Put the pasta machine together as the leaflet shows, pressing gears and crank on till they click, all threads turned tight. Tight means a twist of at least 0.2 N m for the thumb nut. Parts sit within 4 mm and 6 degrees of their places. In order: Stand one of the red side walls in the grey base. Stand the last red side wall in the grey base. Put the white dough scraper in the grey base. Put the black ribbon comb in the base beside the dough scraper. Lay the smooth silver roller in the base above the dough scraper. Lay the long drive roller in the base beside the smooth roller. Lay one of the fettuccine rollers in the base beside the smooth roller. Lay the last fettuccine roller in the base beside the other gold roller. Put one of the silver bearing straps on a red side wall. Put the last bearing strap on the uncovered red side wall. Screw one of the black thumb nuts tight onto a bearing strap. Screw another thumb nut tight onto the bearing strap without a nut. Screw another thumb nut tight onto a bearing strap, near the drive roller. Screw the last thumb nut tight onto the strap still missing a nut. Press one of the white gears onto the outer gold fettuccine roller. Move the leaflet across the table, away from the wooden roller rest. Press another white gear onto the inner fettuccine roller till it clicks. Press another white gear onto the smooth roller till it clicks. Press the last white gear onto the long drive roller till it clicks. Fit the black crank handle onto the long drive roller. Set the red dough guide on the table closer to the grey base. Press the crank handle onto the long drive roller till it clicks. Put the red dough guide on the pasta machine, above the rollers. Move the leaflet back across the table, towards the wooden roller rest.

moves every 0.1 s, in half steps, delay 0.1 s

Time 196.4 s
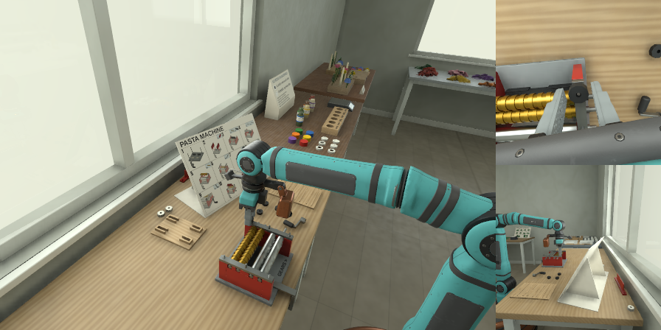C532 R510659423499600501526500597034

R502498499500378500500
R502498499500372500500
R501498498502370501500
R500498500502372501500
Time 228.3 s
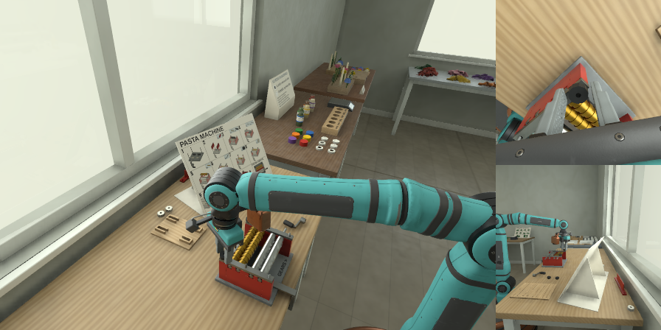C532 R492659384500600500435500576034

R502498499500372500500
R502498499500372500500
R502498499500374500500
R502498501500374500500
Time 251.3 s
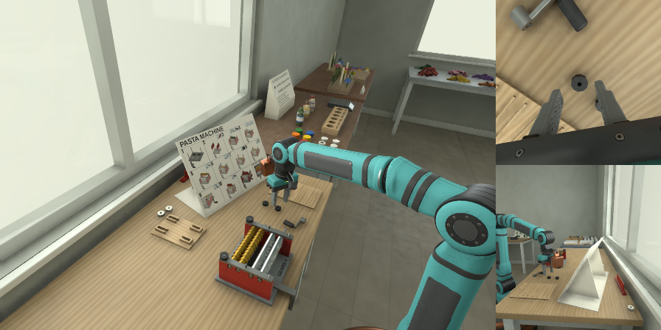C532 R540676466500600500412500452044

hold
hold
hold
R501498496
R499498496
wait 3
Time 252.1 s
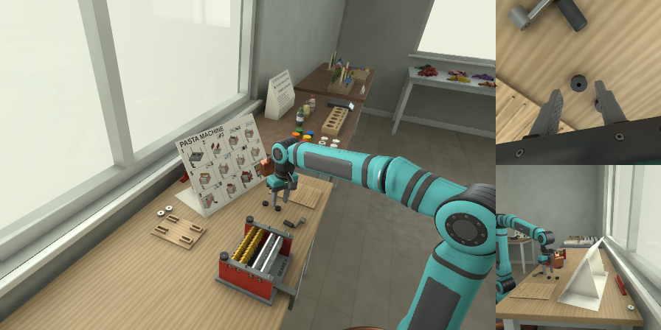C532 R540676466500600500412500452044

R501512498500500500496
R501528498500500500493
R501540498
R501538498
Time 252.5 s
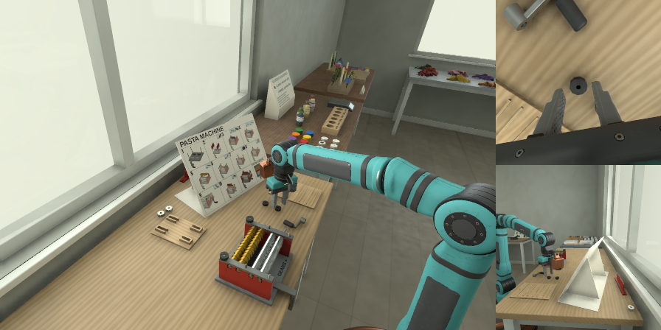C532 R540679466500600500412500452037

R501524498
hold
hold
R501498498500500500463
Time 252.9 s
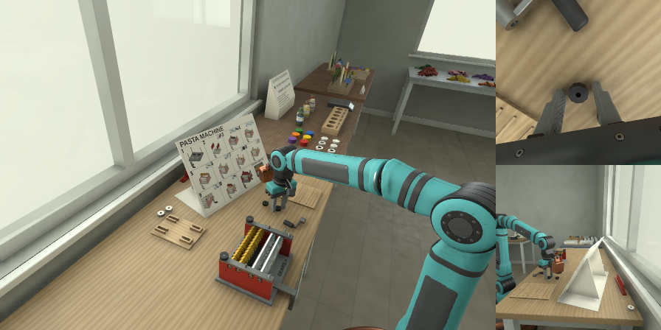C532 R540684466500600500412500452037

hold
hold
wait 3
R501482496
R505466491502498501500
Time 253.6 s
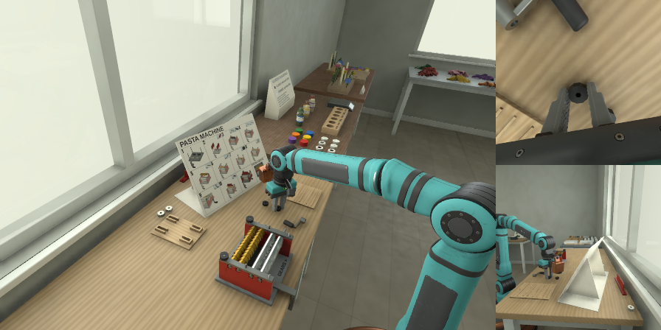C532 R540684466500600500412500452024

R515448471502486501500
R526444447500470500500
R538450417500452500500
R549460395500442500500
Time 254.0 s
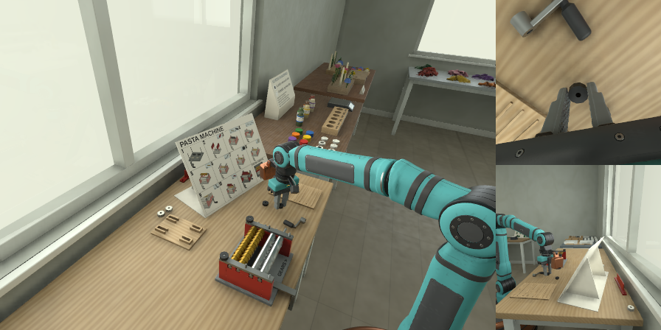C532 R542677462500600500416500445024

R554470382500434500500
R555472379500432500500
R549474379498430499500
R543472377498428499500
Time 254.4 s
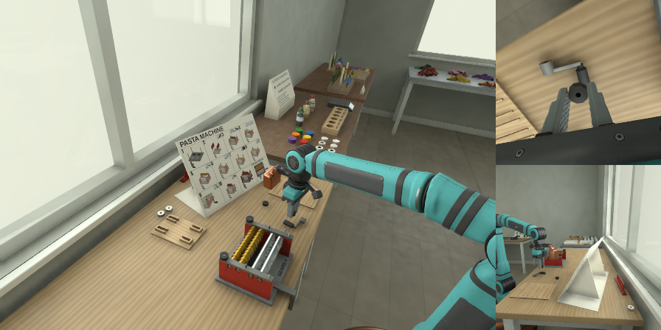C532 R551671444500600501443500418024

R531470376498426499500
R519468376500424500500
R500464377500424500500
R484464381498424499500
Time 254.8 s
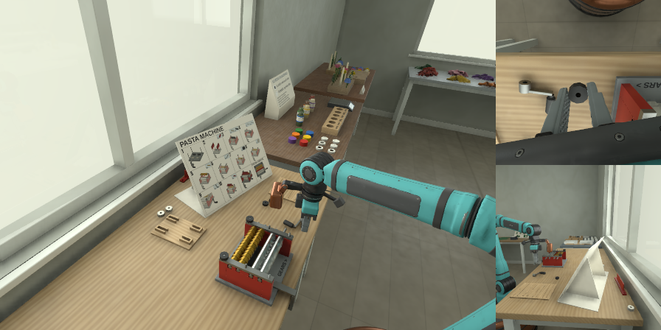C532 R557666422500600501485501401024

R465462384498424499500
R451462388498424499500
R435460394498426499500
R422460401498428499500
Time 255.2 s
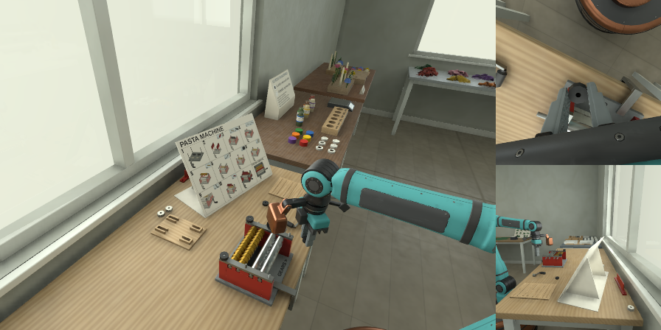C532 R552660401500600501531501405024

R412462406498432499500
R407462409498434501500
R409464412498434501500
R413470417498438501500
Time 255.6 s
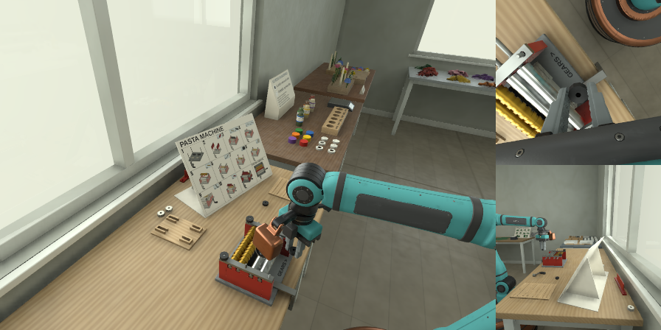C532 R538653384500600501568501427024

R429490430498448499500
R444510447498462499500
R468526468500478500500
R484532485499490502500
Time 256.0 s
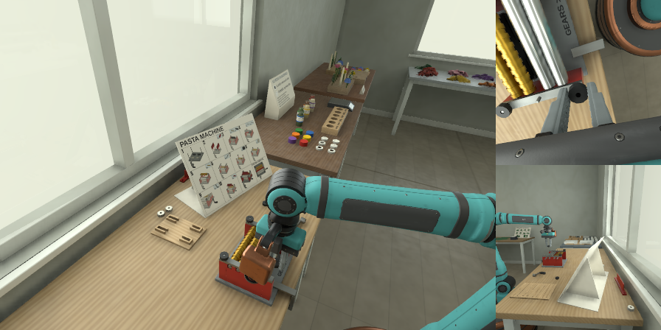C532 R525651371500600501588500453024

R497522495
hold
R500500500500500500500
hold
